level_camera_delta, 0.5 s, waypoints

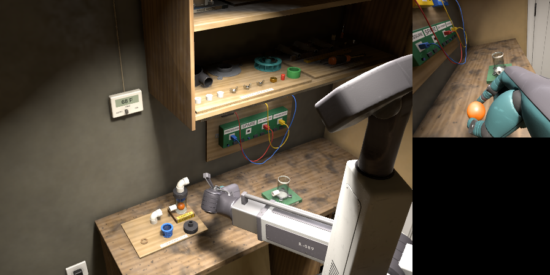R 67 1010 1234, -27 63 73, 94 0 35, 10, tips 15 24 122, 16 66 123, 7 33 70, -8 29 64, -17 31 57. Base. Camera 1160, 0 53 85, 100 0 0

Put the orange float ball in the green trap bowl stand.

R684500569498534499490t502514497i501489498m500500500r500500498l501499501 B500500500
